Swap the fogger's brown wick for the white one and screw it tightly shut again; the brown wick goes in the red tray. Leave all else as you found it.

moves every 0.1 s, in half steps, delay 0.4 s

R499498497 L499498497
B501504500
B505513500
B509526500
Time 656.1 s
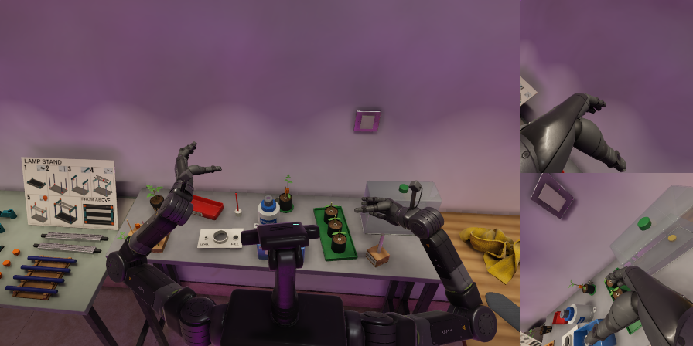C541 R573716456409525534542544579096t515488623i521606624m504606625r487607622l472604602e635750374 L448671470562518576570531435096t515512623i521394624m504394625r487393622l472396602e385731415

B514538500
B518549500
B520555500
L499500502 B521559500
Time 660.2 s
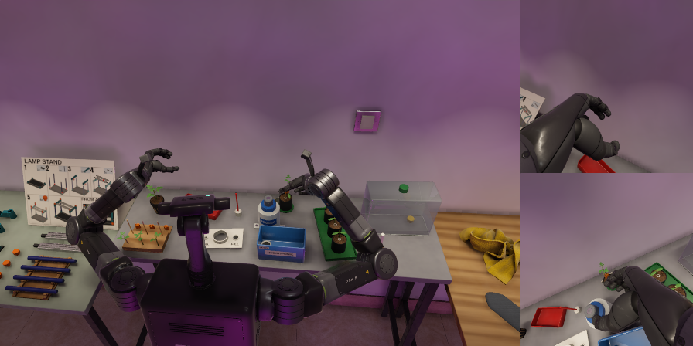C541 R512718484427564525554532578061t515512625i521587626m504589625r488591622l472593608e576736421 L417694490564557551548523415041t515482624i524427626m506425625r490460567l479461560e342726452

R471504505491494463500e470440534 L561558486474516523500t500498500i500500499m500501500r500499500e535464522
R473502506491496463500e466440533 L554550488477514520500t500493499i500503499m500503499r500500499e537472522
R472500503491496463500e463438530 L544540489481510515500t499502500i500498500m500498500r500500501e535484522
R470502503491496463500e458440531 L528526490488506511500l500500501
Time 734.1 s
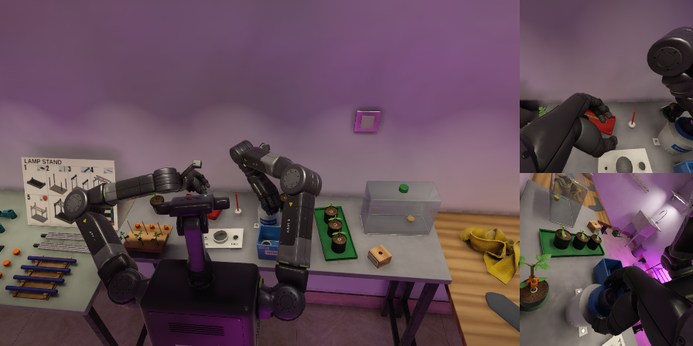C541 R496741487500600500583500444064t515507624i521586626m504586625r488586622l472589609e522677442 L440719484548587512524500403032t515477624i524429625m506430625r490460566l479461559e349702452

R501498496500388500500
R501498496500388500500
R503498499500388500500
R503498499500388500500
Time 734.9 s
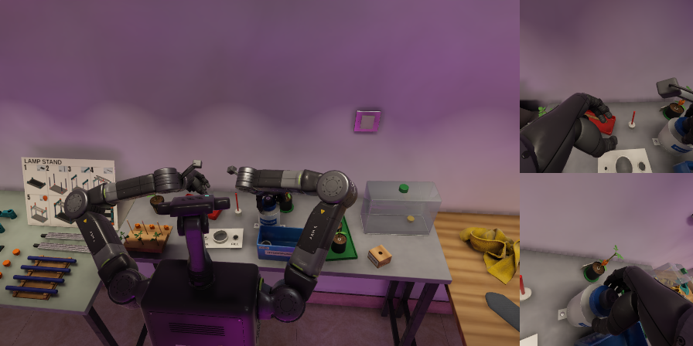C541 R495741487500600500554500584064t515507624i521586626m504586625r488586622l472589609e553678427 L440719484548587512524500403032t515477624i524429625m506430625r490460566l479461559e349702452

R502498501499402502500
R500498500499418502500
R500498500499454502500
R501498498500484500500
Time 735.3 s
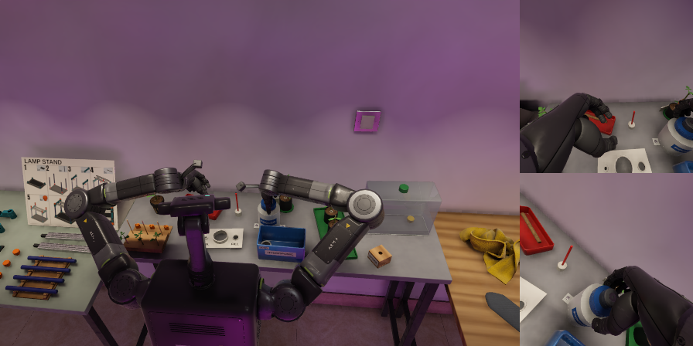C541 R496741487501600500481500598064t515507624i521586626m504586625r488586622l472589609e569690420 L441719484548587512524500403032t515477624i524429625m506430625r490460566l479461559e349702452

R499498497
hold
hold
hold
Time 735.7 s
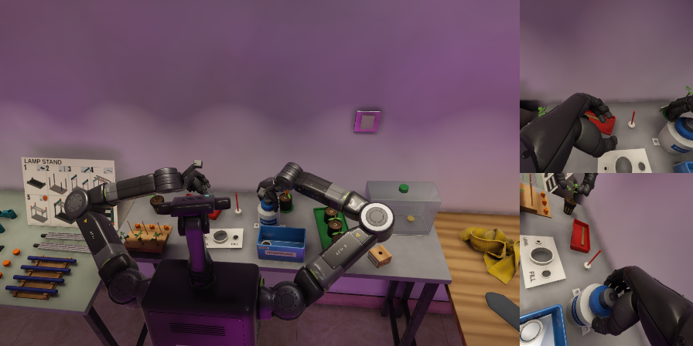C541 R496741488500600500439500579064t515507624i521586626m504586625r488586622l472589609e572697420 L441719484548587512524500403032t515477624i524429625m506430625r490460566l479461559e349702452

hold
R501500498
hold
hold
hold
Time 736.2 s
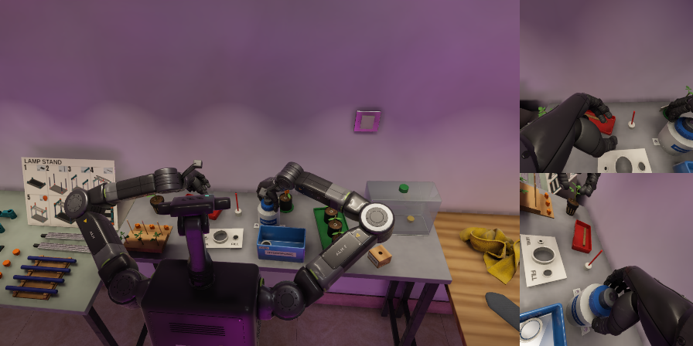C541 R496741487500600500439500579064t515507624i521586626m504586625r488586622l472589609e572697420 L441719484548587512524500403032t515477624i524429625m506430625r490460566l479461559e349702452

R499496497500502500500t500504500i500496500m500496500r500495500l500496500
R499496497500506500500t500505500i500491500m500495500l500495500
R499496497500510500500i500496500m500495500r500495500l500495500
R499498497500516500500t500504500i499500500m500495500r500495500l500496500
R499498497500544500500t500504500m500495500l500496500
R499498497500574500500t500504500i500501500
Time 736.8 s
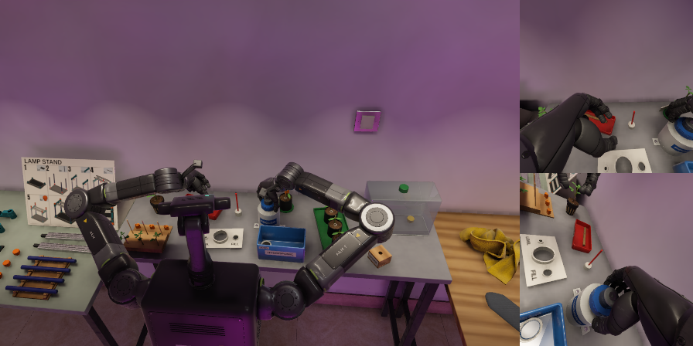C541 R496741487500600500440500580058t515510624i521582626m504583625r488583622l472585609e572697420 L441719484548587512524500403032t515477624i524429625m506430625r490460566l479461559e349702452

R499498497501596498500t501502500i500499500m500499500r500497500l500497500
R499498497501606498500t502520497i500489499m500495499e435434531
R498498499500612500500t503537490i499480497m500489498
R498496499500612500500t504544485i499476495m500486496
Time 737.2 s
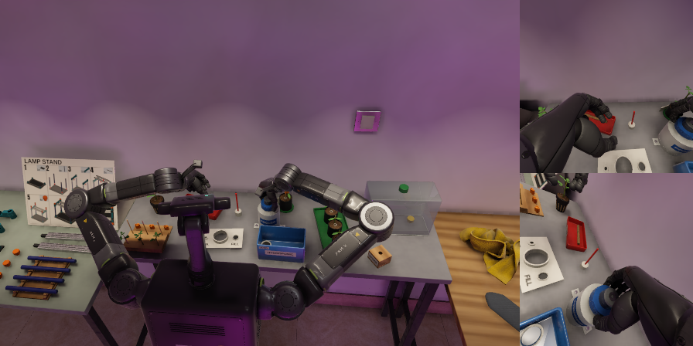C541 R496741487500600500458500591053t514513625i521582626m504580625r488578622l472580609e570693420 L441719484548587512524500403032t515477624i524429625m506430625r490460566l479461559e349702452

R500496500500612500500t504540487i500478496m500487497e398450549
R499496502501612498500t504537489i500478496m500486497r500497500l500497500
R502496501501614498500t503531492i500482497m501489498
R502498501500612500500t503523495i499486498m500491498
